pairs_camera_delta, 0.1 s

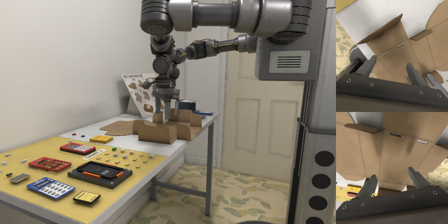R -9 0 1119, -11 99 -11, 99 12 9, 85. L -24 7 965, -1 96 27, -45 -25 86, 81. Base. Camera 308, 0 -98 -20

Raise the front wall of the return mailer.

R: position x=-4 y=+42 z=-38 rotation rx=-6.7 ry=+16.9 rz=-1.1 grip=+5 | L: position x=+53 y=+6 z=-20 rotation rx=-1.5 ry=-25.4 rz=-5.4 grip=+6 | base forward=+0 left=+0 turn_left=+0.0
